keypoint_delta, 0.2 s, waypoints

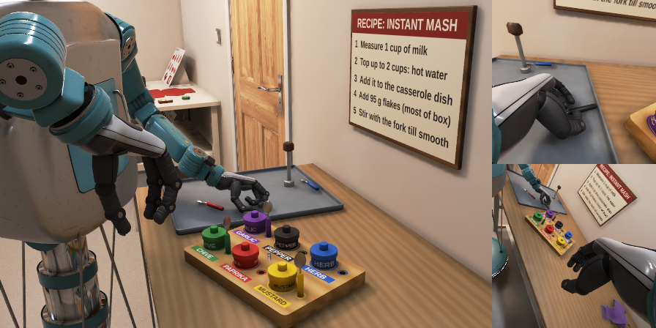R -138 228 520, 0 100 1, 68 0 73, 28, tips 15 26 125, 24 68 125, 6 69 125. L 7 515 1183, 40 69 -60, -83 0 -55, 9, tips 17 -30 107, 18 -64 107, 6 -43 75. Base. Camera 530, -1 31 95, 100 5 0

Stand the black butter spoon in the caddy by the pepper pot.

R500500500503501503497501496t500500500 L499512500503500503496500498t500501499i500500500m500499500 B500500500
